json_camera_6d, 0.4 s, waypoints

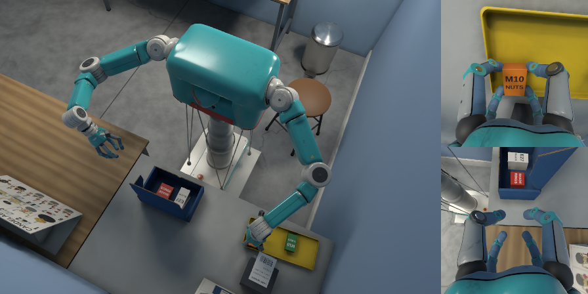R -434 19 1353, 55 62 56, -80 58 14, 44, tips 0 -29 123, 28 0 123, 0 29 123, -29 0 123. L 143 392 1389, -2 43 90, 87 -44 23, 51, tips 0 33 122, 31 0 122, 0 -32 122, -32 0 122. Base. Camera 1435, 2 -44 -90
{"right": {"position": [-0.434, 0.019, 1.353], "rotation": [0.244, 0.523, -0.816, -0.800, 0.585, 0.135], "gripper": 0.044, "thumb": [0.000, -0.029, 0.123], "index": [0.028, 0.000, 0.123], "middle": [0.000, 0.029, 0.123], "ring": [-0.029, 0.000, 0.123]}, "left": {"position": [0.143, 0.392, 1.389], "rotation": [-0.499, -0.788, 0.362, 0.867, -0.442, 0.232], "gripper": 0.051, "thumb": [0.000, 0.033, 0.122], "index": [0.031, 0.000, 0.122], "middle": [0.000, -0.032, 0.122], "ring": [-0.032, 0.000, 0.122]}, "base": [0.000, 0.000, 0.000]}

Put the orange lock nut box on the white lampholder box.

{"right": {"position": [-0.434, 0.019, 1.352], "rotation": [0.243, 0.523, -0.817, -0.799, 0.585, 0.136], "gripper": 0.044, "thumb": [0.000, -0.029, 0.123], "index": [0.029, 0.000, 0.123], "middle": [0.000, 0.029, 0.123], "ring": [-0.029, 0.000, 0.123]}, "left": {"position": [0.140, 0.366, 1.342], "rotation": [-0.506, -0.783, 0.361, 0.862, -0.448, 0.237], "gripper": 0.036, "thumb": [0.000, 0.027, 0.121], "index": [0.022, 0.000, 0.120], "middle": [0.000, -0.022, 0.119], "ring": [-0.022, 0.000, 0.119]}, "base": [0.000, 0.000, 0.000]}
